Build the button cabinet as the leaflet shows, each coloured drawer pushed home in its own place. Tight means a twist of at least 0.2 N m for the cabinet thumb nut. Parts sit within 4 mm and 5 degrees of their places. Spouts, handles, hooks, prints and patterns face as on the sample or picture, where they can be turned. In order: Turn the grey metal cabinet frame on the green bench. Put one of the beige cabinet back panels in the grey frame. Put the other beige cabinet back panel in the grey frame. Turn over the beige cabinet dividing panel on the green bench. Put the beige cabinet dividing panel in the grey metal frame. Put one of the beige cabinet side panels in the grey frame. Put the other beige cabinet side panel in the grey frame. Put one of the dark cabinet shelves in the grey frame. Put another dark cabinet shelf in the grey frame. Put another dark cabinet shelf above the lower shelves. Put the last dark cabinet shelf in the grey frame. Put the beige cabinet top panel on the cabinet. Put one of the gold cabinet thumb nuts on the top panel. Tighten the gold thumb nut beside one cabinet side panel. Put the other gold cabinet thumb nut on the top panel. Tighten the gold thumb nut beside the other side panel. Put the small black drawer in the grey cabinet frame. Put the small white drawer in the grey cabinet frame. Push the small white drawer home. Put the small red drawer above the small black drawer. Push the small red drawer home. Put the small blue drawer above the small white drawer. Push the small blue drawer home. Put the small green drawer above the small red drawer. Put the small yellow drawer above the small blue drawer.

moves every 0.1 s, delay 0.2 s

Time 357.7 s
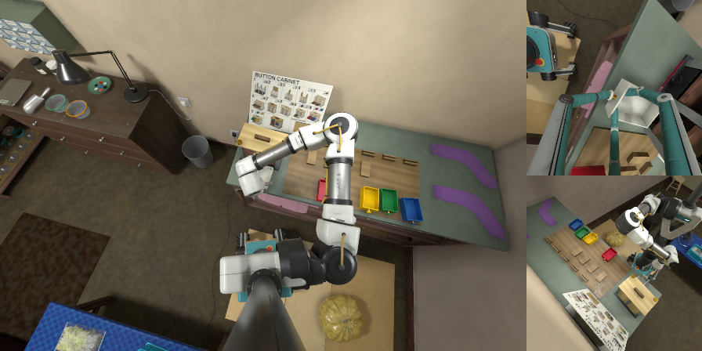C570 R498747325509596527529471591031t500484700i522513700m479513699e563634331

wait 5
R500500500500501501500
R501501502
R503501506500501502500
R503501509
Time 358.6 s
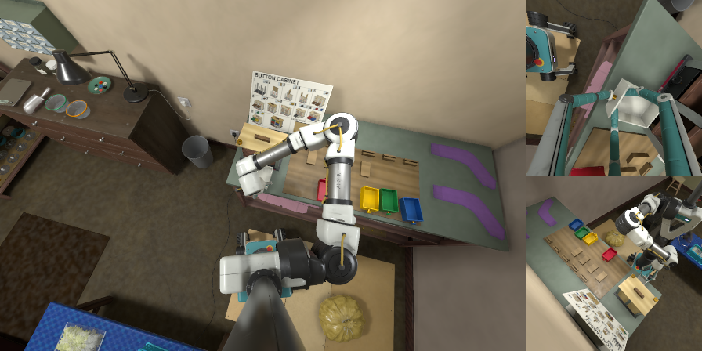C570 R498747325509596528529471591031t500484700i522513700m479513699e564634331

R503500511
R503500511501500500500
R503500509
R502501507
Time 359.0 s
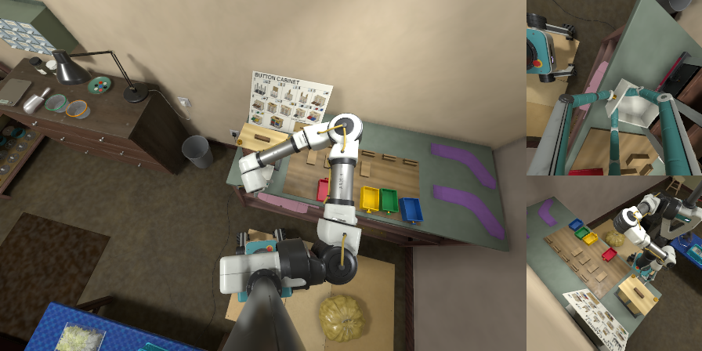C570 R499747328507596527531472591031t500484700i522513700m479513699e567635330

hold
hold
R499500499
hold
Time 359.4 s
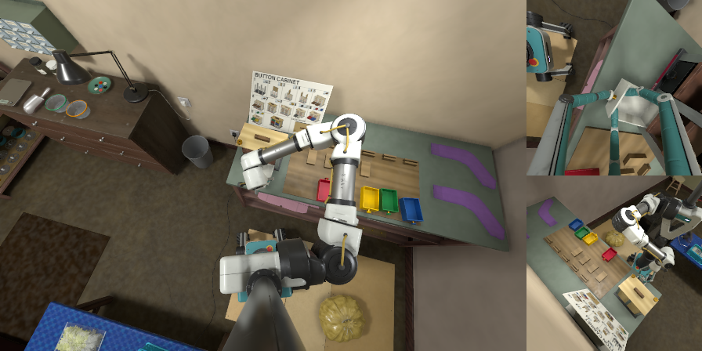C570 R500747331507596528531471591031t500484700i522513700m479513699e569634330

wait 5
R501502503
R502503508
R506503519
R509502527
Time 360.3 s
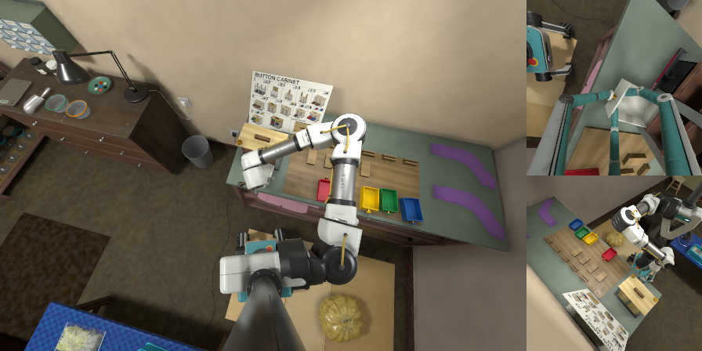C570 R500747331507596528531471591031t500484700i522513700m479513699e569634330

R511500534e519502497
R511500535
R510500531
R508501524
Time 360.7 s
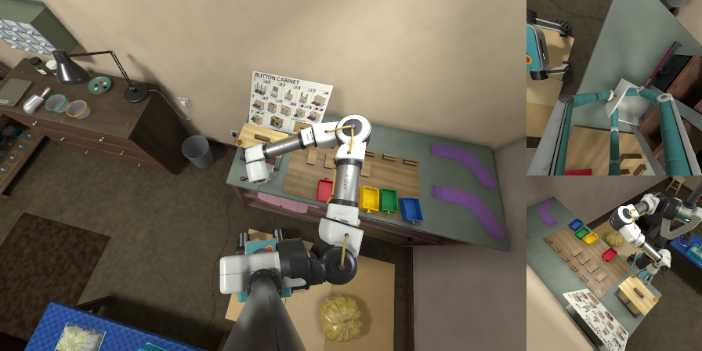C570 R502748339507596528531471591031t500484700i522513700m479513699e574635329

R506501516
R503501510
R501500505
hold
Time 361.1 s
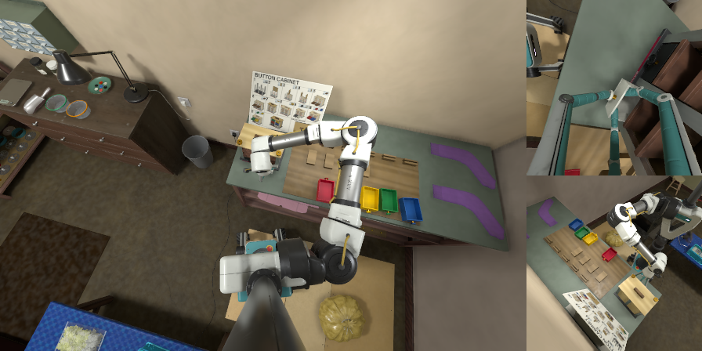C570 R505748348507596528531471591031t500484700i522513700m479513699e578635328

R499500500
hold
hold
Rt500495499i499499499m500498501
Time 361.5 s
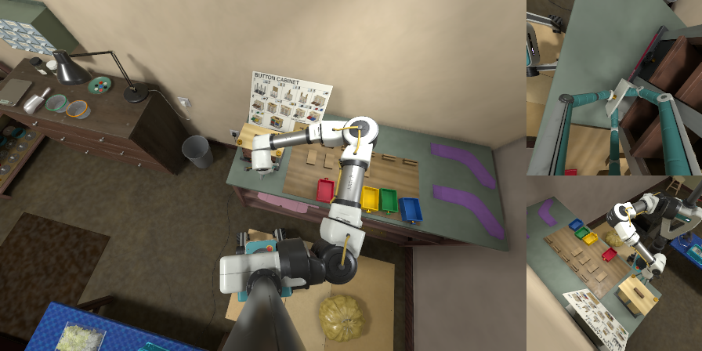C570 R506748350507596528531471591031t500484700i522513700m479513699e579635328

Rt500496498i499498498
Rt500496498m500497501
Rt500495499m500498500
Rt500492500m500500499
Rt500490501i500501501m500501499
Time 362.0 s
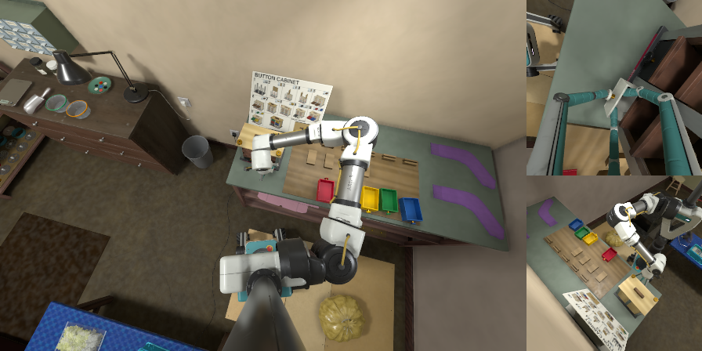C570 R505748350507596528531471591033t500478699i521512698m479511700e578635328

Rt500491501i501501501
Rt500497501m500501500
Rt500501500
hold
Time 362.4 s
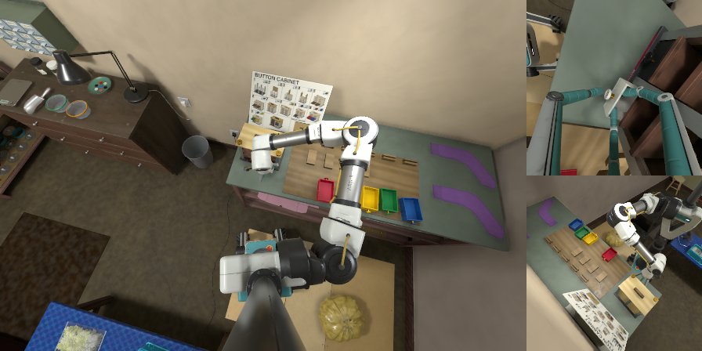C570 R505748350507596528531471591041t500467699i521512699m479511699e578635328

hold
R499497498501500498500t500501500
R498494498502500497500
R497489497504499497500
R497487495506499497500
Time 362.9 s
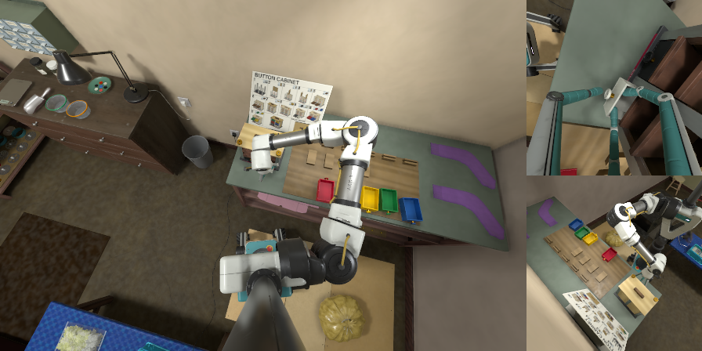C570 R506748350508596528530470591040t500468699i521512699m479512699e578635328

R496488490508500497500
R494492485510500496500
R493498480512500495500
R492503479514500495500
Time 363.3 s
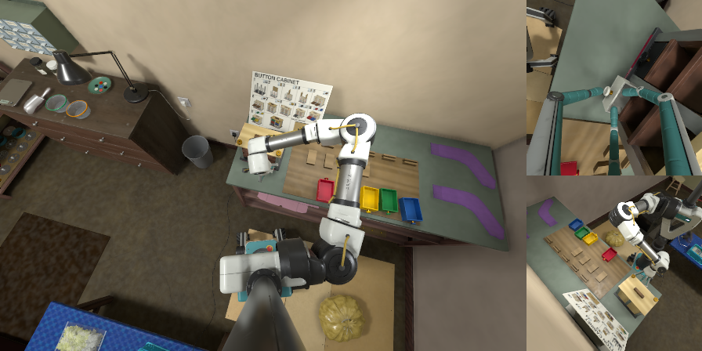C570 R505744349511593535529464589040t500469699i521512699m479512699e575632328

R494510482514500495500
R495515487514500495500
R497519492513500496500
R498520495512500496500e466518505
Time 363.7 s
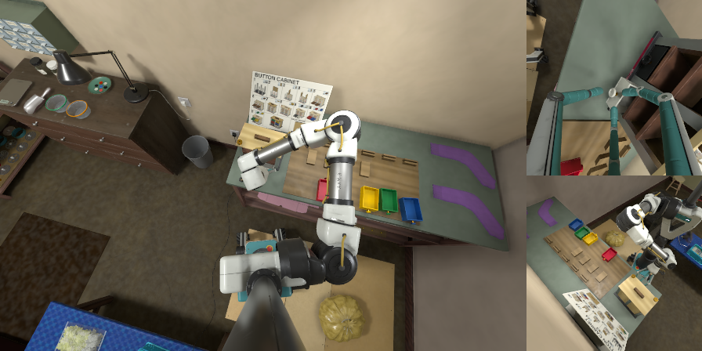C570 R504744345516586548527450582040t500469699i521512699m479512699e564631330

R499518498511500497500e472516504
R500515501508500497500
R501510505505500498500
R502505509503500499500
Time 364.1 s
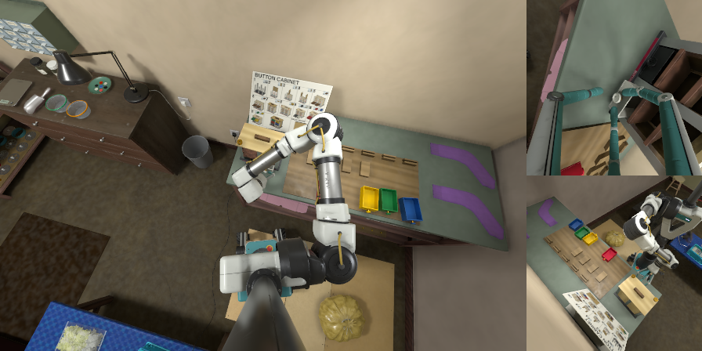C570 R504750344519579558524438575040t500469699i521512699m479512699e552635332

R504502511
R505501512
R504501511
R503501509
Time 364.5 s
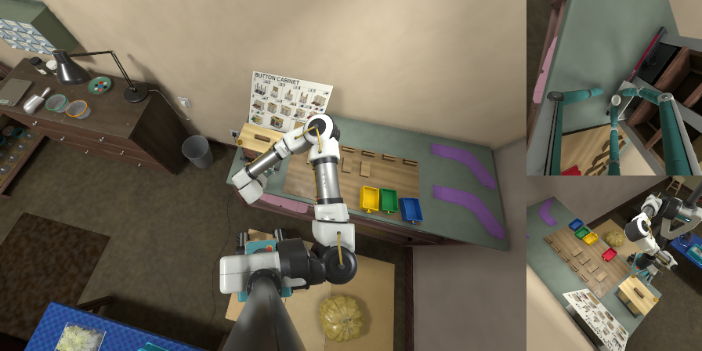C570 R505751347520577561523436573040t500469699i521512699m479512699e549637332

hold
hold
hold
hold
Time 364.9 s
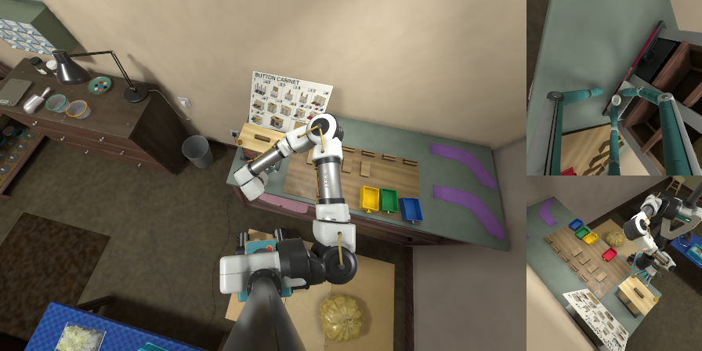C570 R506751350520576561523436573040t500469699i521512699m479512699e552636332

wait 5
R499500500
R499500501
R500500503
R500501504
R501501505
